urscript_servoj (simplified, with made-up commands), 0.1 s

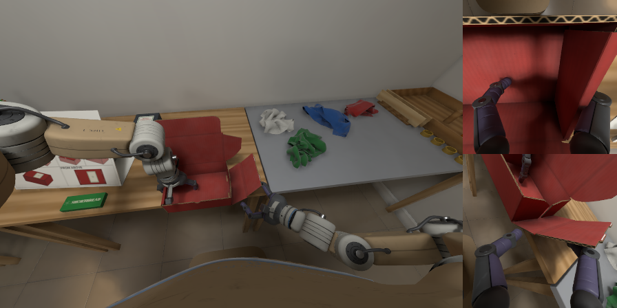R joints 18 47 -88 126 36 -31 80, 323 -99 854, 69 56 -45, 72 -48 50, 61, tips 0 -39 146, 0 39 147. L joints 88 14 -113 95 -67 -13 83, 392 155 820, 14 3 -99, -3 100 3, 97, tips 0 56 146, 0 -57 146. Torso joints 515. Base. Head -7 51. Camera 94 -10 1379, 63 -8 -77, -12 -99 0
right: servoj([0.3196, 0.8261, -1.5385, 2.1973, 0.6230, -0.5490, 1.3951])
right: rq_move(132)
right: set_thumb([0.000, -0.039, 0.146])
right: set_index([0.000, 0.039, 0.147])
left: servoj([1.5408, 0.2430, -1.9689, 1.6611, -1.1742, -0.2290, 1.4405])
left: rq_move(59)
left: set_thumb([0.000, 0.056, 0.146])
left: set_index([0.000, -0.057, 0.146])
set_torso([0.515])
set_base([0.000, 0.000, 0.0000])
set_head([-0.1234, 0.8844])

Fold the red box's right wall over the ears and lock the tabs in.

right: servoj([0.5799, 0.9027, -1.5334, 2.2503, 0.1876, -0.5951, 1.7431])
right: rq_move(130)
right: set_index([0.000, 0.040, 0.147])
left: servoj([1.5318, 0.2172, -1.9805, 1.6410, -1.1847, -0.2321, 1.4469])
left: rq_move(64)
left: set_thumb([0.000, 0.055, 0.147])
left: set_index([0.000, -0.055, 0.147])
set_base([0.000, 0.000, -0.0004])
